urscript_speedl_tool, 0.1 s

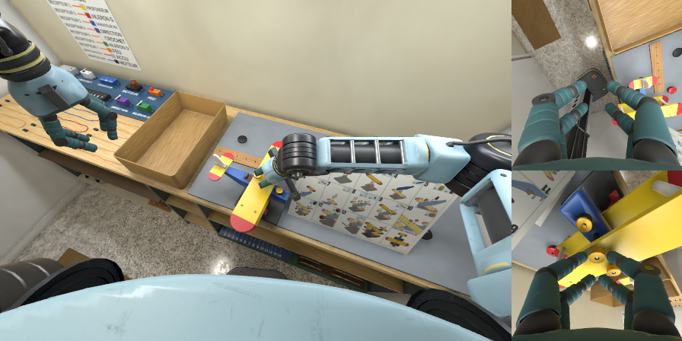R 44 481 291, -18 92 35, -88 0 -47, 25, tips 18 -20 131, 19 21 131, -19 10 128, -19 -10 128. L -330 276 263, 0 100 0, 66 0 75, 26, tips 19 21 131, 19 -21 131, -19 -21 131, -19 21 131. Base. Head 5 57. Camera 692, 0 84 54, 100 0 0

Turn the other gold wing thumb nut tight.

speedl(in_tool([0.002, 0.027, -0.010, -0.81, 0.02, -1.92]), a=5) # right
rq_move(187) # right
set_thumb([0.000, 0.000, 0.000]) # right
set_index([0.000, -0.012, -0.005]) # right
set_middle([0.000, 0.014, 0.002]) # right
set_ring([0.000, -0.019, 0.002]) # right
speedl(in_tool([0.000, 0.000, 0.000, 0.00, 0.00, 0.00]), a=5) # left
rq_move(195) # left
set_thumb([0.000, 0.000, 0.000]) # left
set_index([0.000, 0.000, 0.000]) # left
set_middle([0.000, 0.000, 0.000]) # left
set_ring([0.000, 0.000, 0.000]) # left
set_base([0.000, 0.000, 0.00])
set_head([0.00, 0.00])
